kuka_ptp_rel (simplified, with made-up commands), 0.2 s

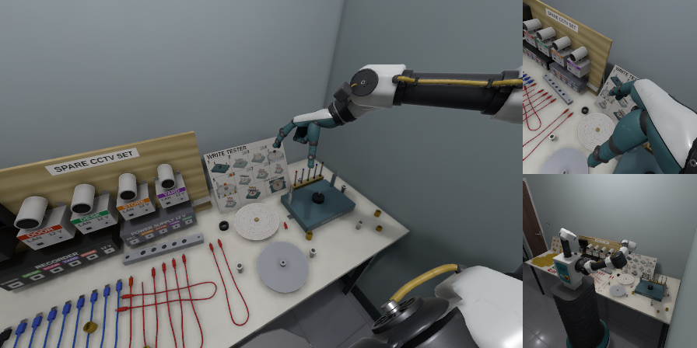R joints 7 117 116 137 -41 3, 422 -321 463, -4 39 -92, 95 29 9, 96, tips 15 -12 123, 24 105 124, 6 106 125, -10 40 66, -21 39 60. Torso joints 423. Base. Camera 70 -45 738, 70 -35 -62, -45 -89 0

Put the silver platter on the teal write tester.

PTP_REL {A1 -3.35, A2 -8.57, A3 2.42, A4 -5.22, A5 3.16, A6 0.27}
